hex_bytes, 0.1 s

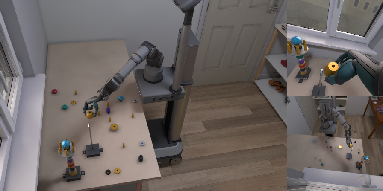R -239 1139 990, -10 86 -49, -98 0 21, 26, tips 13 12 104, 13 63 105, 5 38 53. Base. Camera 1453, 3 70 71, 100 -5 0

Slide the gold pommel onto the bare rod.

8667FF847800800800DC8800800800800800800800800800800800800
